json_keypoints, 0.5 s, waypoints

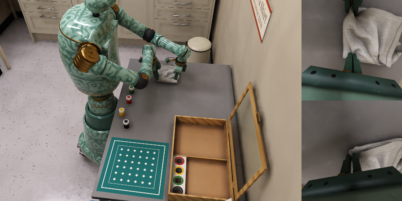R 367 114 32, 25 -4 -97, 14 99 -1, 7. L 490 125 35, -17 2 -99, 13 99 0, 2. Base. Camera 498 -1273 1261, -9 69 -72, 99 11 -1
{"right": {"points": [337.1, 119.3, 148.0, 364.9, 100.3, 32.0, 368.7, 127.5, 31.7]}, "left": {"points": [510.8, 123.0, 152.8, 491.8, 136.0, 34.6, 488.9, 114.2, 34.7]}, "base": [0.0, 0.0, 0.000]}

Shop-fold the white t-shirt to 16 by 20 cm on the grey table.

{"right": {"points": [338.4, 133.3, 204.9, 367.4, 116.4, 88.8, 369.0, 144.3, 88.5]}, "left": {"points": [514.4, 134.1, 209.8, 493.7, 145.8, 91.8, 492.5, 124.7, 91.8]}, "base": [-0.1, 0.0, 0.000]}
